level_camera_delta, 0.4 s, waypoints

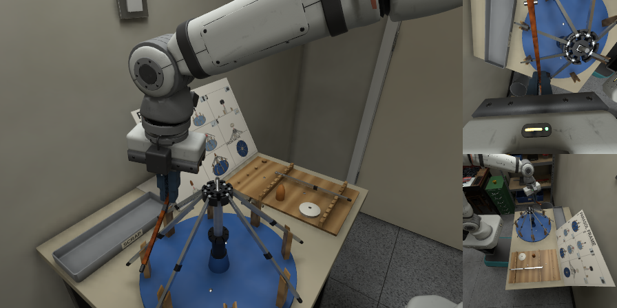R -105 311 396, -9 99 7, 98 10 -18, 5. Base. Camera 537, 0 50 86, 100 -1 0

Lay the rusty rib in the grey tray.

R406585577472526509495 B500500500
